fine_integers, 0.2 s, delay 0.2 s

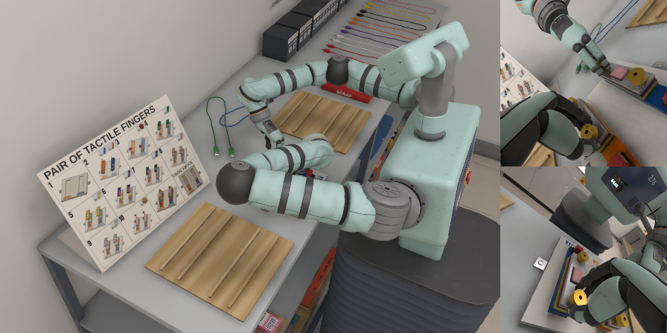R 473 -49 918, 0 -1 -100, -94 35 0, 19, tips 13 23 104, 18 56 106, 3 55 105. L 389 54 917, 0 0 -100, -100 9 0, 19, tips 13 -23 104, 18 -54 106, 4 -54 105. Base. Camera 11 926 1847, 36 -64 -68, -87 -50 1
47299,-4896,91765,17903,-25772,90,1926,1268,2324,10410,1805,5554,10574,315,5466,10543,38940,5381,91734,-21109,23219,16,1899,1267,-2271,10430,1792,-5432,10585,376,-5429,10536,0,0,0

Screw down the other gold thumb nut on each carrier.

47138,-4916,91762,12445,-28870,78,190,1366,2928,10246,1710,4966,10390,316,5240,10447,38890,5448,91702,-16115,27025,117,128,1367,-3085,10229,1698,-4739,10299,354,-5256,10402,4,19,-1
